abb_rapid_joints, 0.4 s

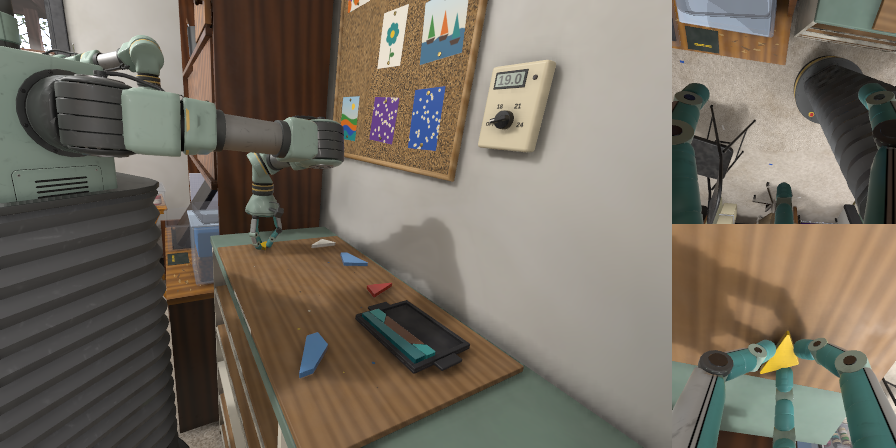R joints 87 38 -104 106 -123 90 96, 475 -180 30, 0 0 -100, -58 81 0, 22, tips 0 -18 148, 17 10 148, -16 10 148. L joints 109 41 -82 113 -114 128 -60, 417 177 295, 0 0 -100, 0 -100 0, 142, tips 0 82 147, 71 -41 147, -71 -41 147. Torso joints 398. Base. Camera -256 -720 374, 88 37 -29, 41 -91 8
T_ROB_R: MoveAbsJ [87.2,38.1,-103.8,105.7,-123.5,90.2,96.4], vmax, fine, tool0;
T_ROB_R: g_MoveTo 21.6;
T_ROB_R: Set_thumb [0.0,-17.9,147.9];
T_ROB_R: Set_index [16.7,9.6,147.6];
T_ROB_R: Set_middle [-16.5,10.0,147.5];
T_ROB_L: MoveAbsJ [109.3,40.5,-82.5,113.2,-113.9,127.8,-59.6], vmax, fine, tool0;
T_ROB_L: g_MoveTo 142.1;
T_ROB_L: Set_thumb [0.0,82.0,146.6];
T_ROB_L: Set_index [71.1,-41.0,146.5];
T_ROB_L: Set_middle [-71.1,-41.0,146.5];
Set_torso [398.3];
Set_base [0.0,0.0,0.0];

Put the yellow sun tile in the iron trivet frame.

T_ROB_R: MoveAbsJ [89.0,38.8,-103.3,106.7,-122.4,91.7,96.0], vmax, fine, tool0;
T_ROB_R: g_MoveTo 5.8;
T_ROB_R: Set_thumb [0.0,-13.2,144.6];
T_ROB_R: Set_index [9.9,5.6,144.3];
T_ROB_R: Set_middle [-10.6,6.1,143.9];
Set_base [0.1,0.1,0.0];
